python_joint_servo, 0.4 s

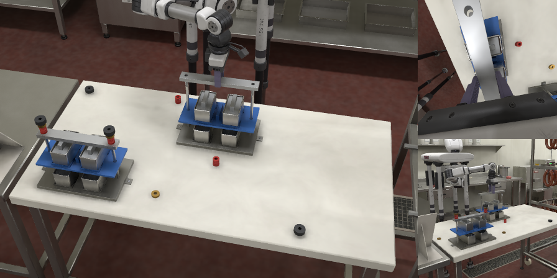R joints 45 108 -76 105 -68 98 -26, 688 89 1048, 0 0 -100, 100 0 0, 36. Torso joints 607. Base. Camera 2085 381 2140, -70 -17 -69, -22 98 -1
arm.servo_j([0.786, 1.890, -1.324, 1.838, -1.193, 1.714, -0.454])
arm.gripper.move(0.036)
torso.move(0.607)
base.move(0.000, 0.000, 0.000)

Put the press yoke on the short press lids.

arm.servo_j([0.786, 1.877, -1.338, 1.851, -1.208, 1.700, -0.457])
arm.gripper.move(0.024)
